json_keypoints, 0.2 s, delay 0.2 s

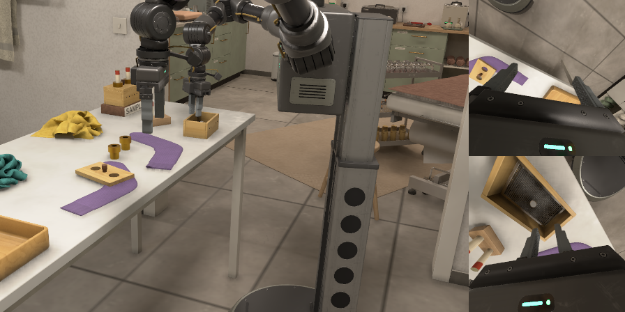R 421 -319 92, 3 2 -100, -71 71 0, 31. L 407 466 284, 0 0 -100, 0 100 0, 110. Base. Camera 174 1539 601, 5 -94 -34, -100 -7 5
{"right": {"points": [417.8, -321.8, 211.7, 439.2, -336.7, 91.9, 403.2, -300.9, 91.8]}, "left": {"points": [406.6, 466.2, 403.9, 406.6, 531.3, 284.0, 406.7, 401.3, 283.9]}, "base": [0.0, 0.0, 0.000]}

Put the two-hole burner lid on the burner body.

{"right": {"points": [455.7, -231.5, 211.8, 483.7, -239.9, 92.7, 447.7, -204.1, 92.5]}, "left": {"points": [407.7, 466.9, 403.8, 407.7, 531.9, 283.7, 407.7, 401.9, 283.8]}}
